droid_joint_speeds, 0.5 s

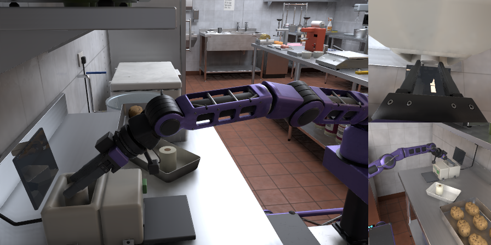R joints -25 72 -28 23 6 37 25, 878 231 111, 80 -1 -60, 1 100 0, 46. Torso joints 72. Camera 716 796 459, -12 -93 -36, -99 13 0

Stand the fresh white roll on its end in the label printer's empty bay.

[0.01, 0.08, 0.00, -0.03, 0.00, -0.04, 0.03, 0.55, 0.000]
